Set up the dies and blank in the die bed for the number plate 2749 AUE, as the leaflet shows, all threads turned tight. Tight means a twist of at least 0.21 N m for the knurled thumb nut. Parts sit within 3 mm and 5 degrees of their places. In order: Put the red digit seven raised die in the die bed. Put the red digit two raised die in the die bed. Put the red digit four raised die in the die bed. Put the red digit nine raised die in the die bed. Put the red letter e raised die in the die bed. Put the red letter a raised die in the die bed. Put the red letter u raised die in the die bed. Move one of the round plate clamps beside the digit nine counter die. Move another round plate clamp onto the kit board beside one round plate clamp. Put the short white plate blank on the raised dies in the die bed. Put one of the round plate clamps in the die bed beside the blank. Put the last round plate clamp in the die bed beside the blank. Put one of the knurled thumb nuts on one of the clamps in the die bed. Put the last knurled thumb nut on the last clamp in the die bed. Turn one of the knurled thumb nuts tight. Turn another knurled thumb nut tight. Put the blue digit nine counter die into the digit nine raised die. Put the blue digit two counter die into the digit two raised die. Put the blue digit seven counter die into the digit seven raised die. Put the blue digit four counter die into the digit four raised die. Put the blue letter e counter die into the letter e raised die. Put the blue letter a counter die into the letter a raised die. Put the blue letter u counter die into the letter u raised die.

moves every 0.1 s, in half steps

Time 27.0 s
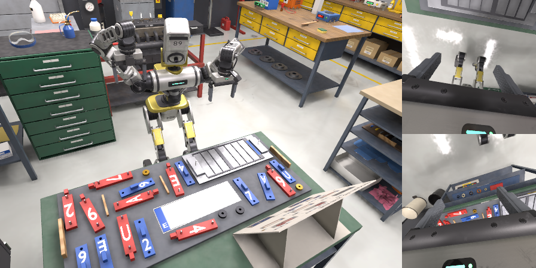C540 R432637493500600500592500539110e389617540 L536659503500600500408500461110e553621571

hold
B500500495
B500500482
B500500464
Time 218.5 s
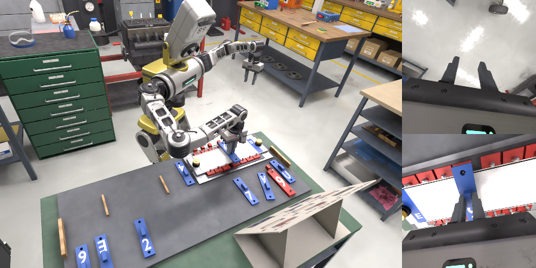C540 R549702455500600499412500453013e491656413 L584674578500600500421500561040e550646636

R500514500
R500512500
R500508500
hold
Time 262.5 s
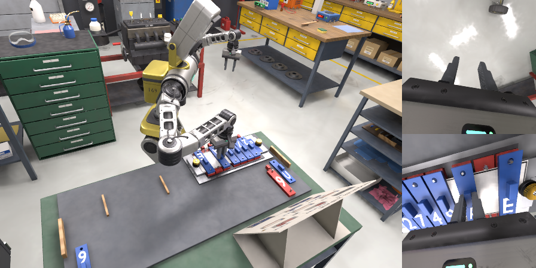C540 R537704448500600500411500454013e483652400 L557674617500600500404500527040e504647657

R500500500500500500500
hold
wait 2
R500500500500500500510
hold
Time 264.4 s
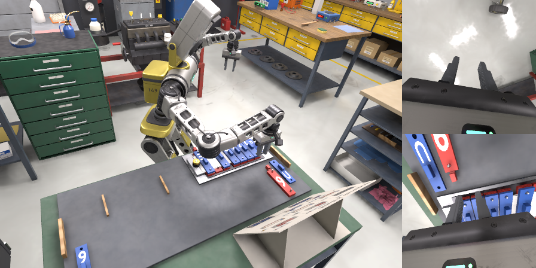C540 R585693444500600500411500454026e521654415 L557674617500600500404500527040e504647657

R619516485
R600526489
R568532491
R539528493
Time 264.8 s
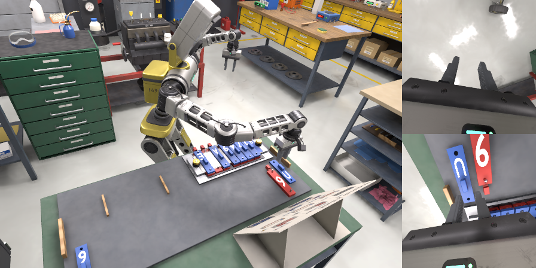C540 R606697442499600500411500454026e535652430 L558674617500600500404500527040e504647657

R517516496
hold
hold
R500502498500500500500
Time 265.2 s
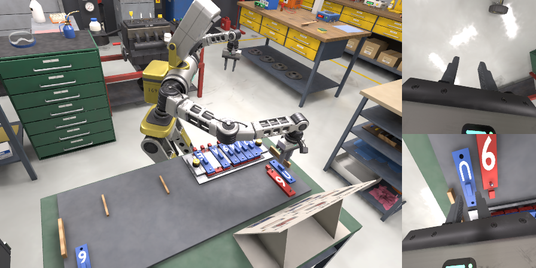C540 R608699442500600500411500454026e537652432 L557674617500600500404500527040e504647657

hold
hold
R500512500
R502526500
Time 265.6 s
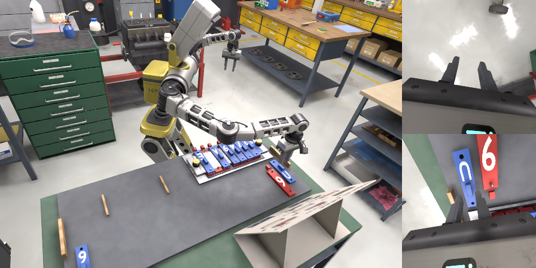C540 R608700441500600500411500454026e537653432 L557674617500600500404500527040e504647657

R500538498
R500540498
R500538498
R500530500502500500500
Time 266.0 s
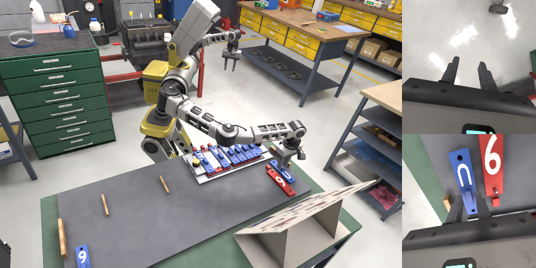C540 R608708441500600500411500454026e536656432 L557674617500600500404500527040e504647657

R500518502
R500506500
hold
R500500500500500500474
